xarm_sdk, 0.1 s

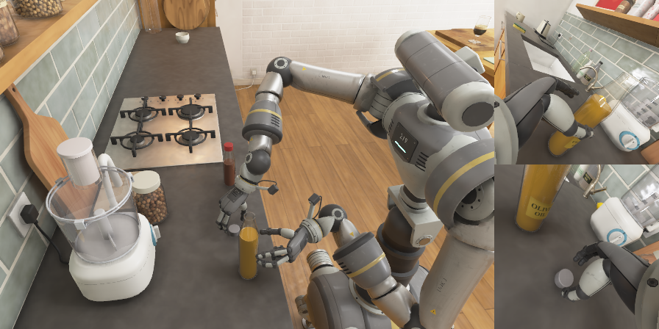R 550 -67 43, 0 0 -100, 85 52 0, 53, tips 13 8 104, 20 73 105, 5 73 105, -8 34 56, -18 33 50. L 494 87 130, 95 -25 -16, -26 -97 -1, 68, tips 13 -1 104, 20 -80 107, 5 -83 105, -8 -34 56, -18 -33 50. Camera 605 566 772, -11 -77 -62, -99 14 1
right.set_servo_cartesian([550.2, -67.1, 43.2, 179.8, -0.1, 121.3])
right.set_gripper_position(556)
right.move_thumb(12.7, 7.6, 104.1)
right.move_index(19.8, 72.9, 105.3)
right.move_middle(5.3, 73.1, 105.0)
right.move_ring(-8.1, 33.6, 55.5)
right.move_little(-17.7, 33.3, 49.7)
left.set_servo_cartesian([493.9, 86.5, 130.3, -177.4, -80.7, -17.4])
left.set_gripper_position(715)
left.move_thumb(12.6, -0.9, 104.4)
left.move_index(19.5, -79.7, 107.0)
left.move_middle(5.2, -83.0, 105.4)
left.move_ring(-8.4, -33.6, 55.6)
left.move_little(-17.7, -33.1, 49.8)

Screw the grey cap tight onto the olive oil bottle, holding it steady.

right.set_servo_cartesian([550.5, -67.1, 26.6, 179.6, -0.1, 121.3])
right.set_gripper_position(463)
right.move_thumb(12.7, 12.6, 104.1)
right.move_index(19.9, 67.9, 105.3)
right.move_middle(5.3, 68.0, 105.0)
right.move_little(-17.5, 33.3, 49.8)
left.set_servo_cartesian([514.9, 81.3, 126.4, -177.4, -80.7, -17.4])
left.set_gripper_position(639)
left.move_thumb(12.6, -7.4, 104.4)
left.move_index(19.5, -84.7, 105.0)
left.move_middle(5.2, -78.0, 105.4)
left.move_ring(-8.4, -33.5, 55.6)
left.move_little(-17.4, -33.1, 49.9)
